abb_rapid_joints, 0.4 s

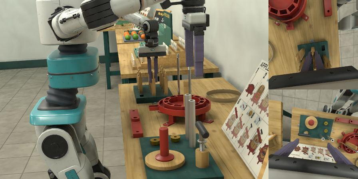R joints 112 67 -97 94 100 -103 27, 450 -400 303, 0 0 -100, -1 100 0, 128. L joints 96 64 -112 120 -96 74 -33, 379 280 105, 0 -1 -100, -100 -1 0, 15. Torso joints 376. Base. Camera 229 -1552 554, 3 97 -26, 100 -4 -5
T_ROB_R: MoveAbsJ [112.4,66.6,-97.1,93.6,99.9,-102.7,27.0], vmax, fine, tool0;
T_ROB_R: g_MoveTo 128.0;
T_ROB_L: MoveAbsJ [95.5,63.9,-111.8,119.9,-96.3,73.8,-32.8], vmax, fine, tool0;
T_ROB_L: g_MoveTo 14.8;
Set_torso [375.6];
Set_base [0.0,0.0,0.0];

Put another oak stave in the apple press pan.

T_ROB_R: MoveAbsJ [112.3,66.7,-97.2,93.6,99.8,-102.5,26.9], vmax, fine, tool0;
T_ROB_L: MoveAbsJ [102.5,63.4,-108.5,120.8,-88.6,80.8,-33.9], vmax, fine, tool0;
T_ROB_L: g_MoveTo 0.0;
Set_torso [377.0];
Set_base [-0.2,0.0,0.0];
